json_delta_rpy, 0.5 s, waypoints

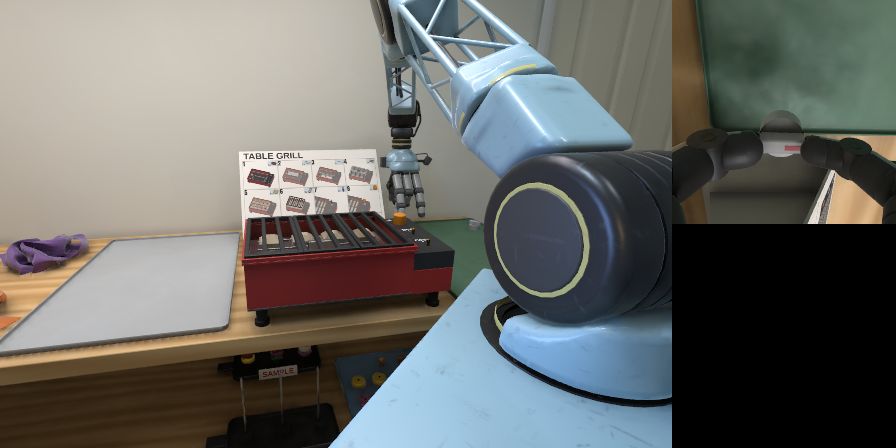R 562 -633 96, -3 3 -100, -75 66 5, 26, tips 0 -27 158, 30 99 175, 0 22 160, -30 96 176. Base. Camera 66 360 372, 57 -76 -30, -80 -60 0

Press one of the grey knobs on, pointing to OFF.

{"arm": {"position": {"x": -36.1, "y": 47.9, "z": 80.0}, "rotation": {"roll": 0.2, "pitch": -0.2, "yaw": 17.2}, "grip": 0.07, "thumb": {"thumb_x": 0.0, "thumb_y": 23.8, "thumb_z": -13.7}, "index": {"index_x": 0.0, "index_y": -0.2, "index_z": 0.1}, "middle": {"middle_x": 0.0, "middle_y": -36.6, "middle_z": -25.0}, "ring": {"ring_x": 0.0, "ring_y": -0.4, "ring_z": 0.3}}}
